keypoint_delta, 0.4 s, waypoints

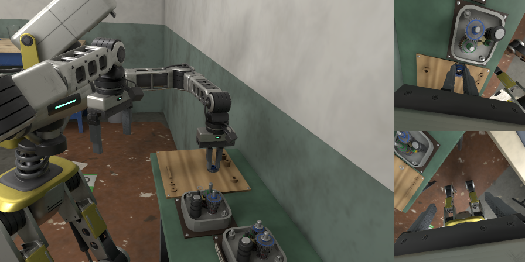R -189 333 690, 0 100 0, -37 0 -93, 110. L 79 488 856, 0 100 0, -97 0 -23, 17. Base. Camera 621, 2 40 92, 100 -5 0

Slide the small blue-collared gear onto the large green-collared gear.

R500500500 L487507476517500503484500495
